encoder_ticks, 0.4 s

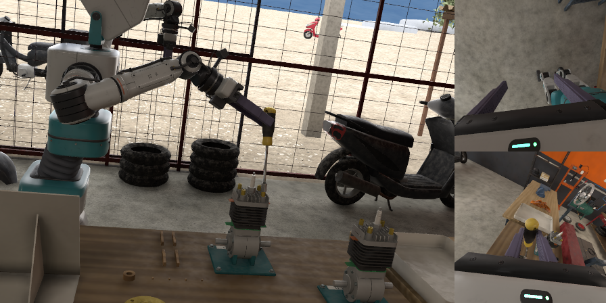R joints -10 89 32 115 72 -55 13, 554 -439 407, 88 2 -48, 15 -96 24, 33. L joints -8 127 40 111 -45 99 -139, 323 300 416, 0 0 -100, 0 -100 0, 128. Torso joints 395. Base. Camera 190 -1718 638, 20 95 -24, 98 -17 14
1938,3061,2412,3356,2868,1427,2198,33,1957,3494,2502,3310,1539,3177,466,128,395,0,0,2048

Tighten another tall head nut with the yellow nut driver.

1946,3053,2413,3276,2987,1435,2081,22,1956,3496,2502,3308,1540,3176,465,128,395,0,0,2048
